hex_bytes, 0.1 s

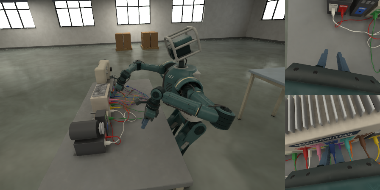R -262 542 1096, -55 83 -6, -11 -1 99, 17. L -10 513 664, -38 93 3, 7 0 100, 29. Base. Camera 672, -1 45 90, 100 3 0

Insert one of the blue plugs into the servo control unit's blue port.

819809810800800800FFD800800800800800800BB6800800800
